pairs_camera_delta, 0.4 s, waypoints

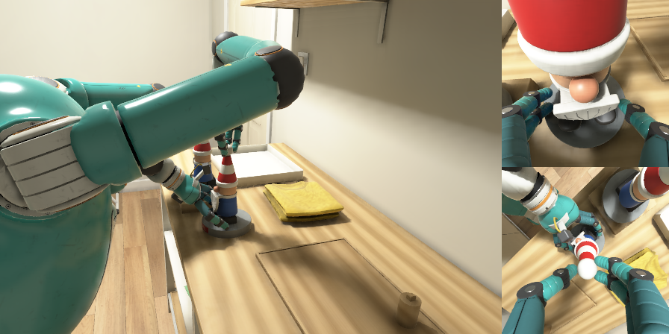R -58 -48 905, -3 93 35, 31 -33 89, 22, tips 0 -19 146, 12 21 147, -12 19 146. L -80 122 965, 68 59 44, 20 42 -88, 92, tips 0 55 145, 12 -54 147, -12 -54 147. Base. Camera 499, 3 -93 -35

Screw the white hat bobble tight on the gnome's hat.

R: position x=+1 y=+1 z=+1 rotation rx=-0.8 ry=+11.4 rz=+4.3 grip=-18 thumb thumb_x=+0 thumb_y=+15 thumb_z=-6 index index_x=+0 index_y=-13 index_z=-4 middle middle_x=+0 middle_y=-11 middle_z=-3 | L: position x=-2 y=+7 z=+4 rotation rx=+0.1 ry=-0.4 rz=+1.0 grip=+3 thumb thumb_x=+0 thumb_y=+1 thumb_z=+1 index index_x=+0 index_y=+0 index_z=+0 middle middle_x=+0 middle_y=-3 middle_z=+0
